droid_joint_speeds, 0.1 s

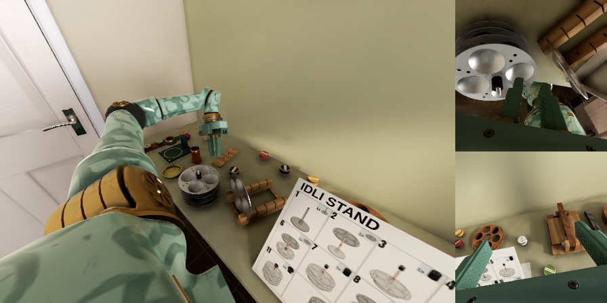R joints 30 110 19 135 -105 64 29, 440 -296 455, 85 18 -50, 22 -98 1, 110. L joints 33 93 -24 84 -107 128 -23, 350 522 192, -17 -46 -87, 49 -81 33, 22. Torso joints 284. Base. Head 59 34. Camera 134 76 537, 43 70 -56, 85 -52 0

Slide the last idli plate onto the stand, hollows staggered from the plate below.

[0.01, -0.01, -0.01, 0.00, 0.00, 0.01, -0.01, 0.00, 0.34, -0.53, 0.13, -0.12, -0.75, 0.83, 0.41, 0.80, 0.000, 0.000, 0.000, 0.00, 0.00, 0.00]
